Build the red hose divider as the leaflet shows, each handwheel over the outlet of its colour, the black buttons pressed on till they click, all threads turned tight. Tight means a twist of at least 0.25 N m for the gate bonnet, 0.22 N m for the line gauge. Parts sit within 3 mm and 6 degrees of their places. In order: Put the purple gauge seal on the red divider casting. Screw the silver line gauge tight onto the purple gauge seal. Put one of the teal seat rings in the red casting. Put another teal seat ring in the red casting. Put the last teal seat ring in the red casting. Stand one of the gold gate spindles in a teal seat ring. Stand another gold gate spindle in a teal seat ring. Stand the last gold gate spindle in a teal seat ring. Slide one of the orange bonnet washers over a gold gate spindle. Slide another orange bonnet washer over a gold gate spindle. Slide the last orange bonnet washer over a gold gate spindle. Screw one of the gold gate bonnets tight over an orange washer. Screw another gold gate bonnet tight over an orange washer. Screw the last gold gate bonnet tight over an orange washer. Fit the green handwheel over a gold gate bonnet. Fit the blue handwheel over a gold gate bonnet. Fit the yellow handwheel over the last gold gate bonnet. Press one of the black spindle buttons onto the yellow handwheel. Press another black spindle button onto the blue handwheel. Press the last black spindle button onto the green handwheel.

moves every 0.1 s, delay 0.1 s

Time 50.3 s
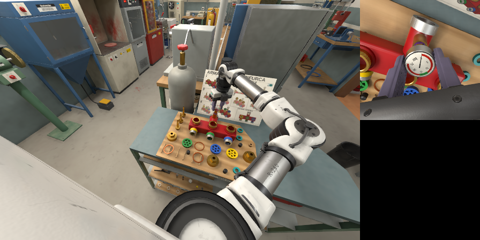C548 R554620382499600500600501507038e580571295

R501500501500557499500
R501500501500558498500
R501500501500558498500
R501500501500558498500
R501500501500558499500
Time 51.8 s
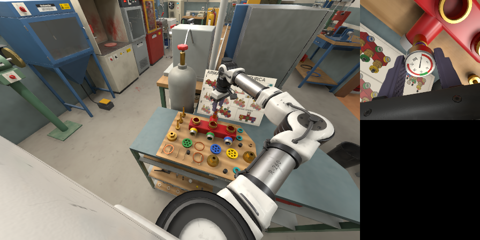C548 R554620382500600500419500441047e579565294

hold
R500500500500496500500
R500500500499477500500
R500500500499456500500
R499500500500445500500
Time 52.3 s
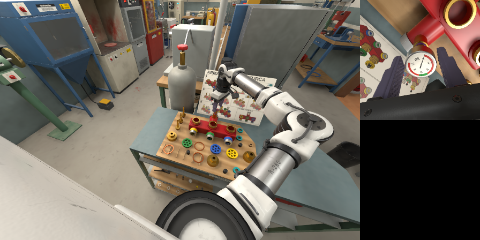C548 R554620382500600500441500419047e579566295

R500500500500443501500
R500500500500443501500
R500501500500443500500
R500501500500442500500e501508501
R500500500499442500500
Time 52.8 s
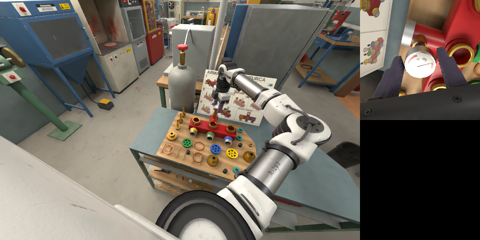C548 R554620382500600500539500408047e580569295

R500500500499443500500
R500500500500443500500
R500500500500442501500
R500500500500442501500
R500500501500443500500
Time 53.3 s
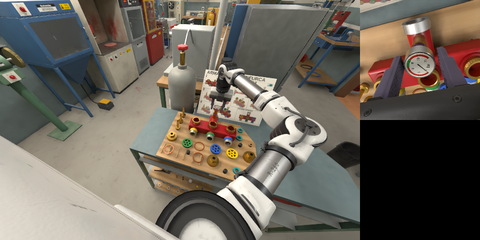C548 R554620382500600500599500487047e580570295

R500500500500443500500
R500500500500442500500
R500500500499442500500
R500500500499443500500
R500500500500443501500e500506502
